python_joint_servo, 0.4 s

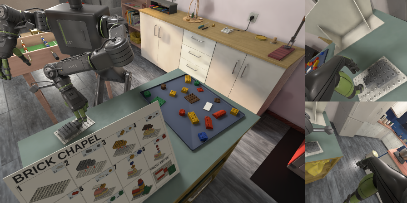R joints 109 47 -86 137 -105 92 -91, 380 -133 226, 0 0 -100, 100 0 0, 96, tips 15 -12 123, 21 106 124, 4 106 125, -13 107 122, -28 104 102. L joints 95 27 -110 111 66 -103 144, 451 155 61, 0 1 -100, -50 -87 -1, 36, tips 15 -22 124, 24 -73 125, 7 -73 125, -10 -42 57, -22 -42 52. Torso joints 416. Base. Camera 859 588 626, -71 -16 -69, -22 98 1
right.servo_j([1.908, 0.822, -1.505, 2.388, -1.832, 1.613, -1.589])
right.gripper.move(0.096)
right.move_thumb(0.015, -0.012, 0.123)
right.move_index(0.021, 0.106, 0.124)
right.move_middle(0.004, 0.106, 0.125)
right.move_ring(-0.013, 0.107, 0.122)
right.move_little(-0.028, 0.104, 0.102)
left.servo_j([1.667, 0.476, -1.913, 1.939, 1.159, -1.795, 2.518])
left.gripper.move(0.036)
left.move_thumb(0.015, -0.022, 0.124)
left.move_index(0.024, -0.073, 0.125)
left.move_middle(0.007, -0.073, 0.125)
left.move_ring(-0.010, -0.042, 0.057)
left.move_little(-0.022, -0.042, 0.052)
torso.move(0.416)
base.move(0.000, 0.000, 0.000)

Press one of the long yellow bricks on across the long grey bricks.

right.servo_j([1.905, 0.823, -1.508, 2.389, -1.837, 1.611, -1.588])
left.servo_j([1.773, 0.856, -2.031, 2.256, 0.936, -1.627, 2.207])
left.gripper.move(0.042)
left.move_thumb(0.015, -0.018, 0.124)
left.move_index(0.024, -0.075, 0.125)
left.move_middle(0.006, -0.075, 0.125)
left.move_ring(-0.010, -0.041, 0.062)
left.move_little(-0.021, -0.039, 0.058)
torso.move(0.418)
